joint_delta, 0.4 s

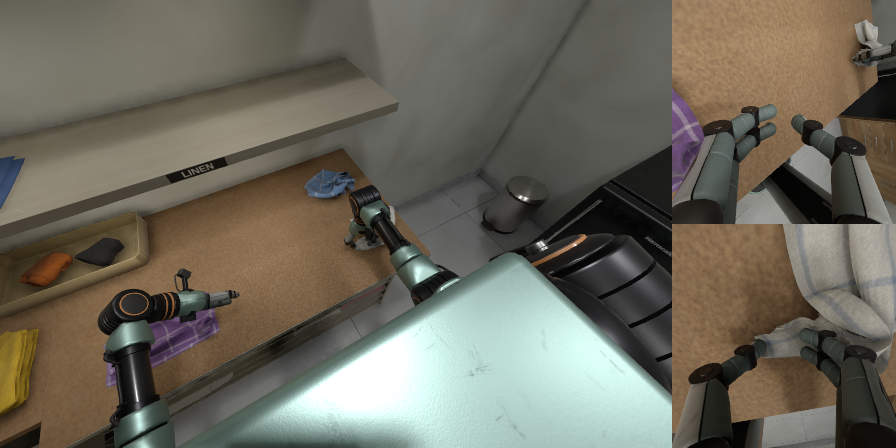R joints 11 11 79 8 -90 96, 475 -327 820, 0 -5 -100, -14 -99 5, 37, tips 0 -28 145, 12 25 146, -12 26 147. L joints 3 4 95 43 -89 73, 460 114 901, 11 -63 -77, -37 -74 55, 16, tips 0 17 145, 12 -16 146, -12 -16 147. Torso joints 836. Base. Head -28 55. Camera 115 -33 1586, 50 -27 -82, -47 -88 0

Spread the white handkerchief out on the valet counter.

R502488496468498501505t500500500i500507502m500503501 L500499501499499500501t500500500i500500500m500500500 B500500500 E501500
